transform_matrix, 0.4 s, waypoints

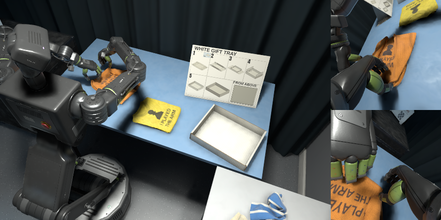R 554 75 868, 0 0 -100, 17 99 0, 40, tips 15 20 124, 21 74 125, 4 74 125, -13 75 122, -27 77 109. L 417 85 869, 1 1 -100, -59 80 0, 40, tips 15 -19 124, 21 -74 126, 4 -75 125, -12 -75 122, -27 -76 110. Base. Camera -430 -689 1892, 59 22 -78, 36 -93 1
right matrix: -0.985 0.172 -0.002 0.554 0.172 0.985 0.001 0.075 0.002 0.000 -1.000 0.868; gripper: 0.040; thumb: 0.015 0.020 0.124; index: 0.021 0.074 0.125; middle: 0.004 0.074 0.125; ring: -0.013 0.075 0.122; little: -0.027 0.077 0.109
left matrix: -0.805 -0.593 0.010 0.417 -0.593 0.805 0.007 0.085 -0.012 0.000 -1.000 0.869; gripper: 0.040; thumb: 0.015 -0.019 0.124; index: 0.021 -0.074 0.126; middle: 0.004 -0.075 0.125; ring: -0.012 -0.075 0.122; little: -0.027 -0.076 0.110
base: 0.000 0.000 0.000

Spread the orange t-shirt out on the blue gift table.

right matrix: -0.982 0.190 -0.008 0.594 0.190 0.982 -0.003 -0.026 0.008 -0.005 -1.000 0.929; gripper: 0.039; index: 0.021 0.075 0.125; ring: -0.012 0.075 0.122; little: -0.028 0.077 0.109
left matrix: -0.814 -0.581 0.013 0.387 -0.581 0.814 0.002 -0.007 -0.012 -0.006 -1.000 0.925; thumb: 0.015 -0.018 0.124; middle: 0.004 -0.075 0.126; ring: -0.013 -0.075 0.122; little: -0.027 -0.077 0.110
